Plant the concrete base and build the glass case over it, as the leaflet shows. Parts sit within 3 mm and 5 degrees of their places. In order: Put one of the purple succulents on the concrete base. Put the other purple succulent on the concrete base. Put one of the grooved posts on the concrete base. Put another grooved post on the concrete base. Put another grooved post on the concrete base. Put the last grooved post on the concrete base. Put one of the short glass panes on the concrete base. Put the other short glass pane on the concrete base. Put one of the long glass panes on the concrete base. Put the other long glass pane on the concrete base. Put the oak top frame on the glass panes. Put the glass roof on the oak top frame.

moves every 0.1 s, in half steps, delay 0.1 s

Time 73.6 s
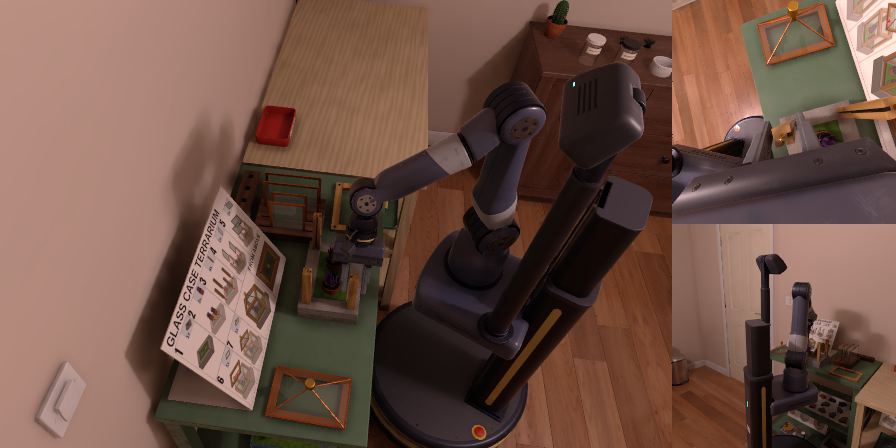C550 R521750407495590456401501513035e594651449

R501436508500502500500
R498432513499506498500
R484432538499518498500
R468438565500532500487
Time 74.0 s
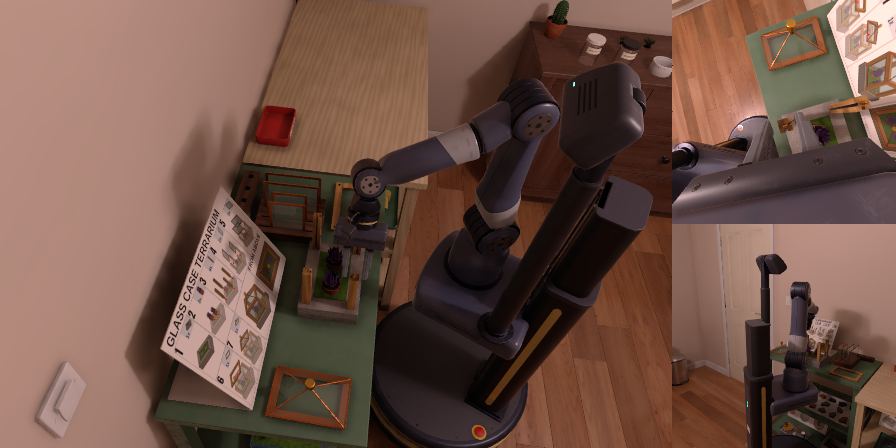C550 R519735411493590457402502519035e601650451

R456452586502542499500
R451470594502550499500
R449484595502554499500
R450492592502554499500
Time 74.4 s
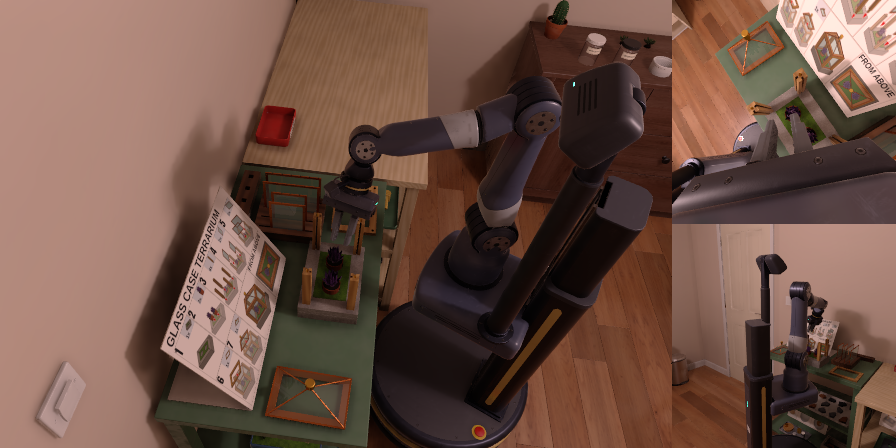C550 R509728430479590462415502552022e603650452

R451500590500554500500
R452506587500556500500
R456510586502556499500
R456514586502556499500
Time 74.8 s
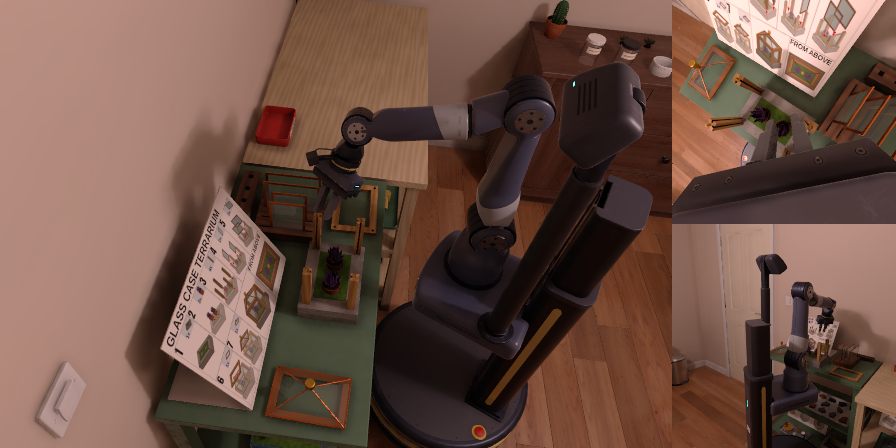C550 R498729449467591474442503582022e598650453

R454520586500554500500
R455526588500554500500
R453536589500556500500
R455546588500554500500
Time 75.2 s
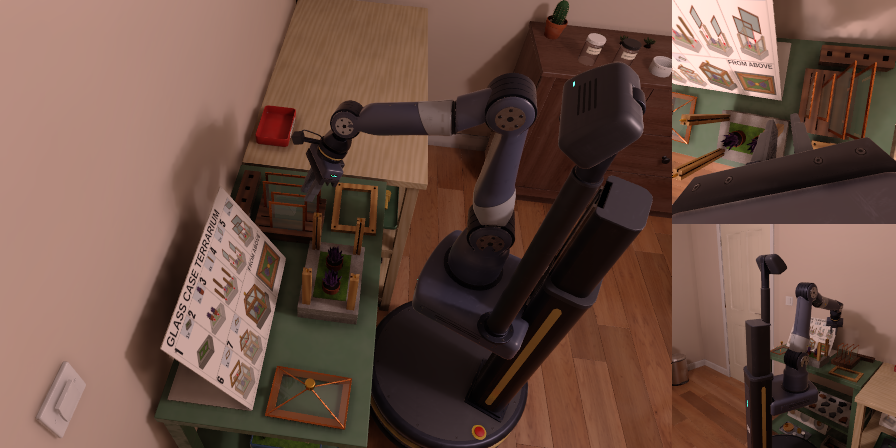C550 R488734467460591489480503598022e590652456

R459556582499546498500
R467560567500538500500
R476554547502526499500
R489536527502514499500
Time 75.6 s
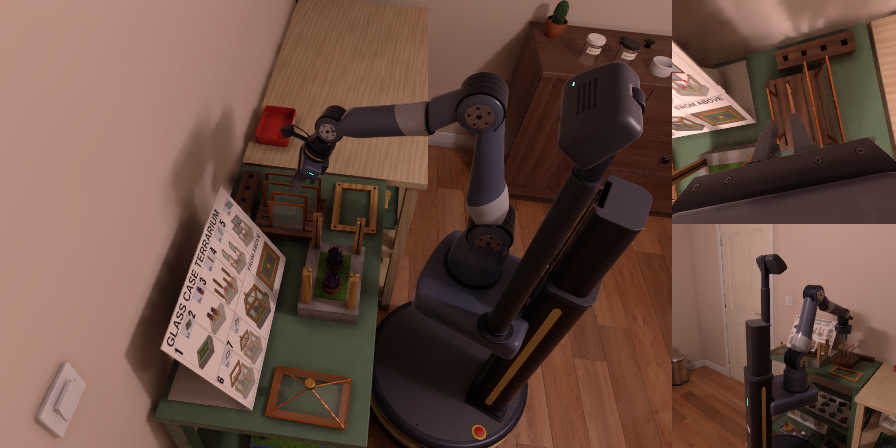C550 R480746482460592500508504600022e578655461

R496518512501508502500
R501506504
hold
hold
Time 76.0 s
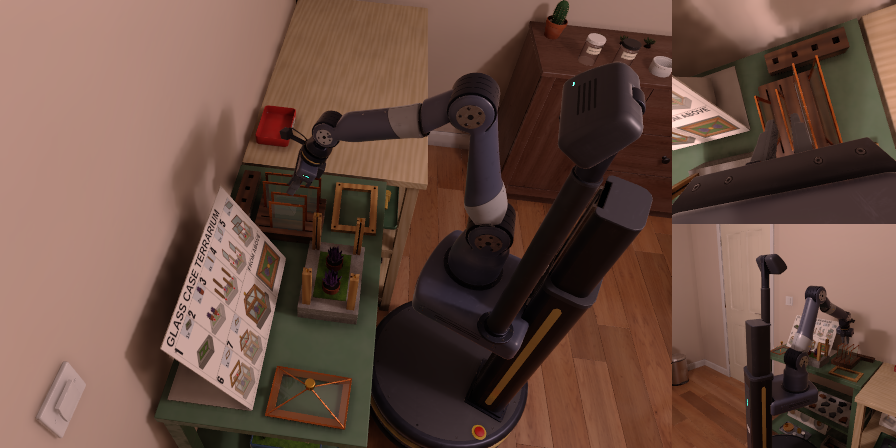C550 R480749484459591501512504599022e577656461

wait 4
R502500499
hold
R502498499
hold
R500508500
R496526501
R490540501
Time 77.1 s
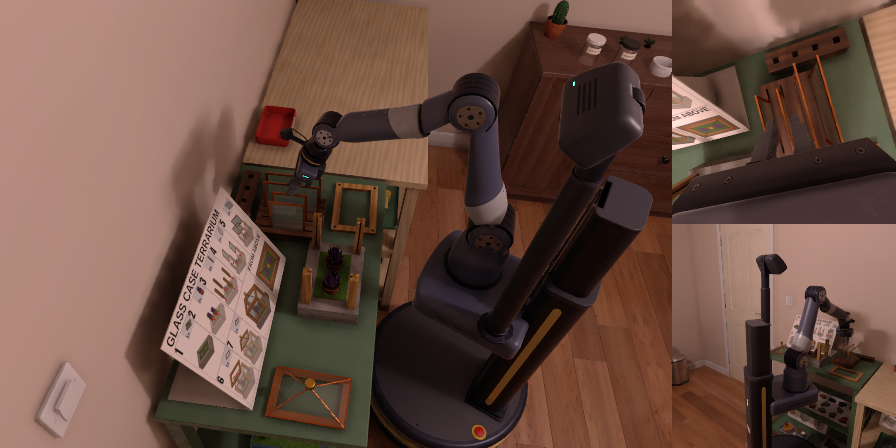C550 R480750483459591501512504599022e575656462

R488546502
R490542501
R494532500
R497518499
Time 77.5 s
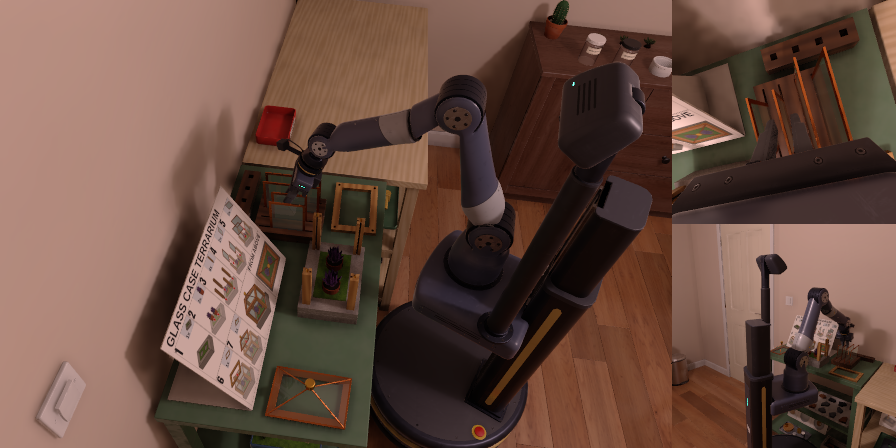C550 R477760484460592501512504599022e569659463

hold
hold
R503498501500500500478
hold
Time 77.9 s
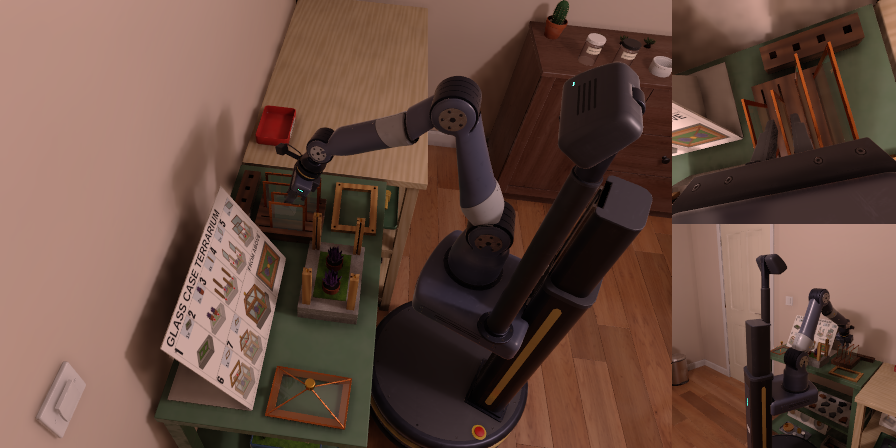C550 R477761483460591502512503599022e569659463

hold
hold
hold
hold
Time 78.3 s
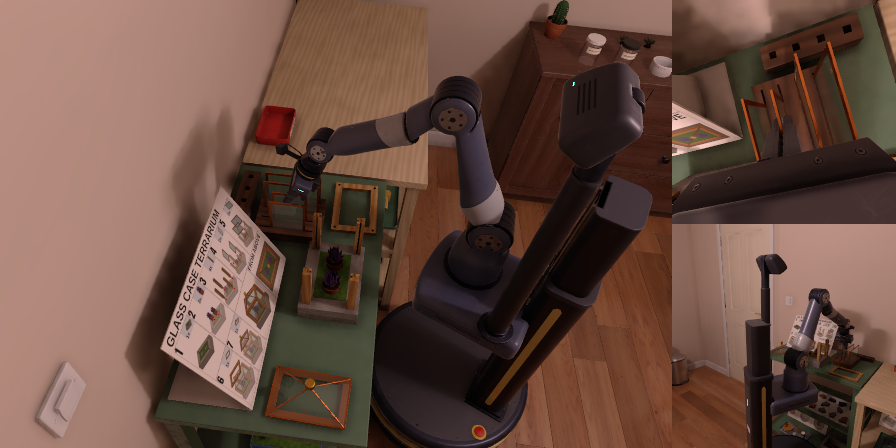C550 R477761483460591502512504599003e569659463

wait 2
R503482501
R503466501
R501456502
R503454501
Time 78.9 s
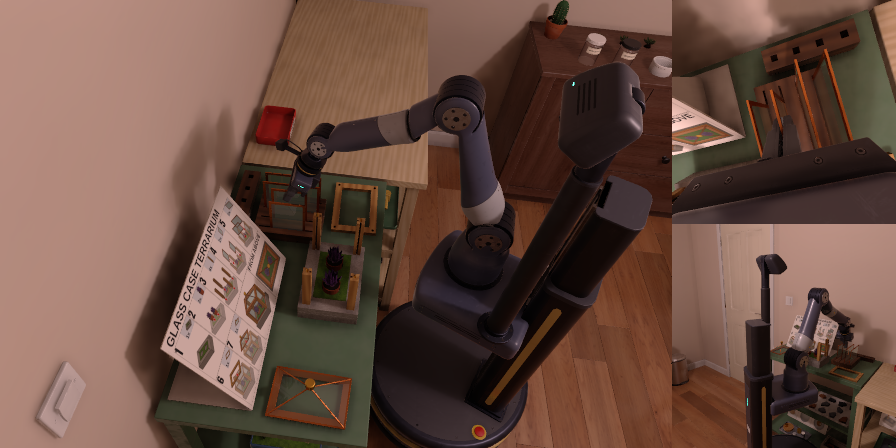C550 R477756484460591501512504599003e571658463

R503444503
R504430501
R511412496
R521398486
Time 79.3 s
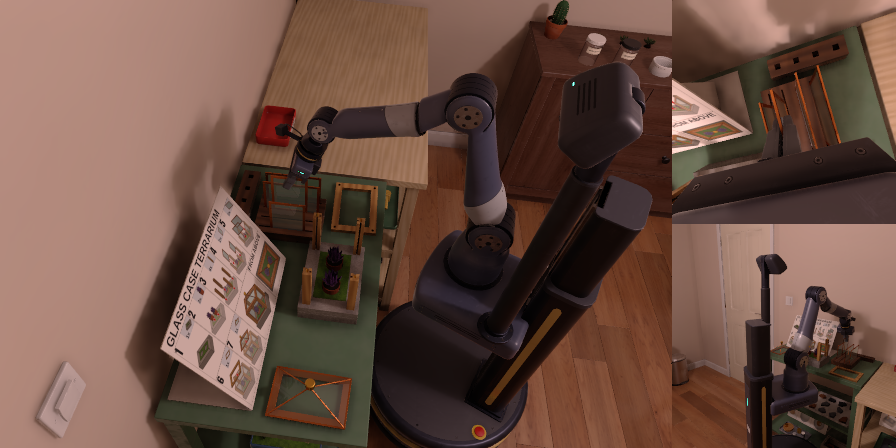C550 R478741483460591501512504599003e578655461

R532396476502500499500
R542404464502502499500
R555420451
R565434443
